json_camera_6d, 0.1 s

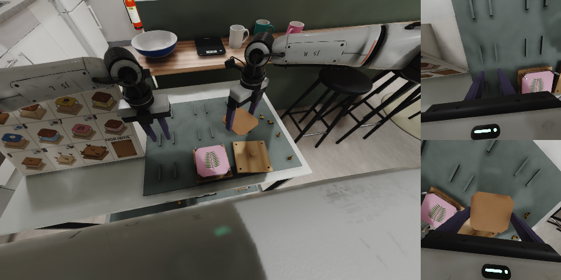R 121 -83 563, 0 54 84, 78 -53 34, 117. L -180 -13 512, 1 54 84, 98 -16 10, 38. Base. Head -10 57. Camera 527, 0 -54 -84
{"right": {"position": [0.121, -0.083, 0.563], "rotation": [-0.629, -0.657, 0.417, 0.778, -0.530, 0.337], "gripper": 0.117}, "left": {"position": [-0.180, -0.013, 0.512], "rotation": [-0.185, -0.827, 0.531, 0.983, -0.158, 0.095], "gripper": 0.038}, "base": [0.000, 0.000, 0.000], "head": [-0.183, 1.002]}

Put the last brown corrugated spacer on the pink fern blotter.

{"right": {"position": [0.091, -0.050, 0.541], "rotation": [-0.525, -0.717, 0.459, 0.851, -0.445, 0.278], "gripper": 0.116}, "left": {"position": [-0.180, -0.013, 0.512], "rotation": [-0.185, -0.827, 0.530, 0.983, -0.158, 0.095], "gripper": 0.038}, "base": [0.000, 0.000, 0.001], "head": [-0.181, 1.000]}
